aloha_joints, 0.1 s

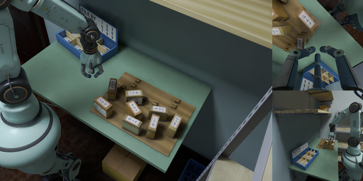R joints 29 -2 133 5 44 -130, 278 -149 207, 1 1 -100, -13 99 1, 15, tips 0 -15 147, 14 8 147, -13 7 147. Torso joints 310. Base. Camera -302 -671 1047, 57 28 -78, 53 -85 8
[0.507, -0.029, 2.322, 0.085, 0.765, -2.272, 0.10, 0.000, -0.015, 0.147, 0.014, 0.008, 0.147, -0.013, 0.007, 0.147, 0.310, 0.000, 0.000, 0.000]

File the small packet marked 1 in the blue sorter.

[0.665, -0.054, 2.335, 0.082, 0.781, -2.583, 0.11, 0.000, -0.015, 0.146, 0.014, 0.008, 0.146, -0.013, 0.007, 0.147, 0.310, 0.000, 0.000, 0.000]
